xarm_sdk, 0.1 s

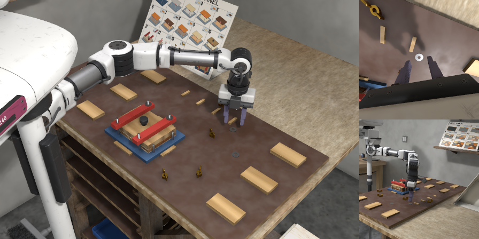R 721 -411 932, -1 0 -100, 13 -99 0, 42. Base. Camera -378 -644 1837, 72 28 -63, 36 -93 0
arm.set_servo_cartesian([720.6, -411.4, 932.4, -179.9, 0.3, 7.4])
arm.set_gripper_position(324)
base.move(0.0, 0.0, 0.0)

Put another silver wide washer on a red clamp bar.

arm.set_servo_cartesian([720.2, -411.6, 925.3, -179.9, 0.3, 7.4])
arm.set_gripper_position(262)
